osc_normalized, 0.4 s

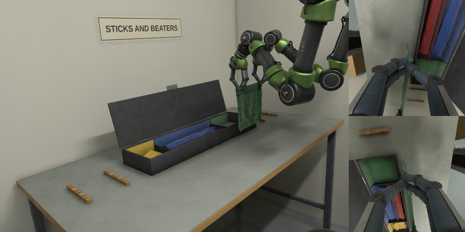R 496 -109 1085, 0 0 -100, -100 3 0, 0, tips 0 -7 144, 12 5 146, -12 4 146. L 496 97 1085, 0 0 -100, 100 4 0, 0, tips 0 6 145, 12 -6 147, -12 -4 146. Base. Camera -291 1261 1295, 72 -65 -24, -68 -72 -8

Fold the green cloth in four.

[0.000, 0.000, 0.000, 0.000, 0.000, 0.000, 1.00, 0.000, 0.000, 0.000, 0.000, 0.000, 0.000, 0.000, 0.000, 0.000, 0.000, 0.000, 0.000, 0.000, 0.000, 0.000, 1.00, 0.000, 0.000, 0.000, 0.000, 0.000, 0.000, 0.000, 0.000, 0.000, 0.000, 0.000, 0.000]
